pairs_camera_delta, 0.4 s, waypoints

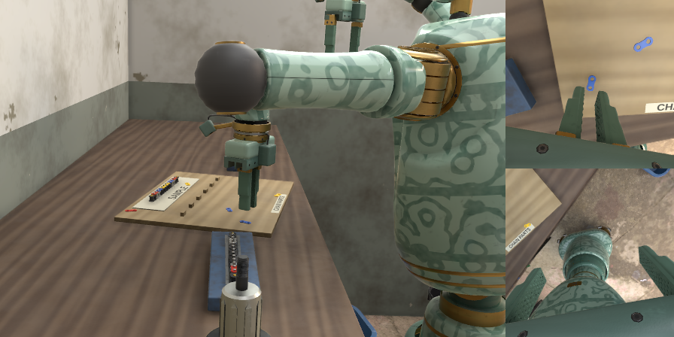R 210 -271 1317, -4 97 23, 59 -16 79, 110. L -9 63 1044, -5 97 23, 46 -18 87, 15. Camera 1205, 5 -97 -23

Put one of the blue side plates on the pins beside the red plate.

R: position x=+0 y=+0 z=-1 rotation rx=+0.0 ry=+0.0 rz=+0.0 | L: position x=-3 y=+29 z=+9 rotation rx=+0.5 ry=-1.4 rz=-0.2
